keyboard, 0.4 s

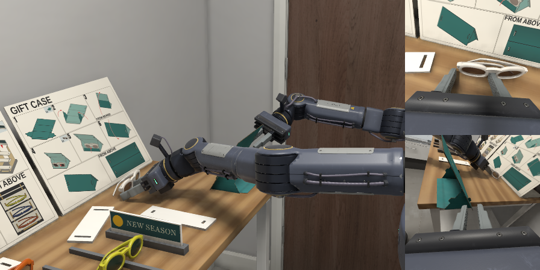R 140 488 1500, -70 35 -62, -71 -33 62, 20. L -207 539 1284, -84 50 20, 23 0 97, 66. Base. Camera 554, -1 29 96, 100 3 0

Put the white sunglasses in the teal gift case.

R> f1 s1 q1 L> s1 x11
